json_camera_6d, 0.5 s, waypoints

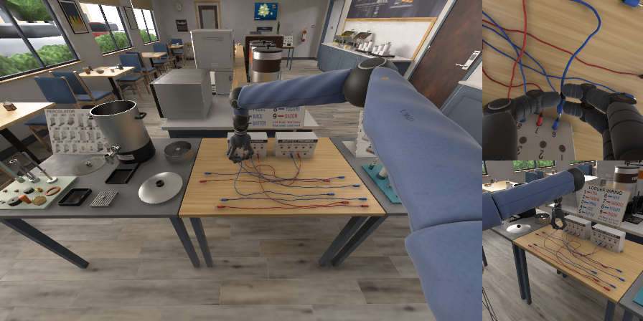R -6 -3 944, -2 74 68, -97 16 -20, 2, tips 0 -14 159, 15 8 160, -15 11 161. Base. Camera 710, 0 -77 -64
{"arm": {"position": [-0.006, -0.003, 0.944], "rotation": [0.253, 0.659, -0.708, -0.967, 0.158, -0.199], "gripper": 0.002, "thumb": [0.000, -0.014, 0.159], "index": [0.015, 0.008, 0.160], "middle": [-0.015, 0.011, 0.161]}, "base": [0.000, 0.000, 0.000]}

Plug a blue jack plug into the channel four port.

{"arm": {"position": [0.083, -0.038, 1.005], "rotation": [0.018, 0.685, -0.728, -1.000, 0.013, -0.012], "gripper": 0.001, "thumb": [0.000, 0.001, 0.149], "index": [0.015, -0.004, 0.153], "middle": [-0.015, -0.003, 0.153]}, "base": [0.000, 0.000, 0.001]}
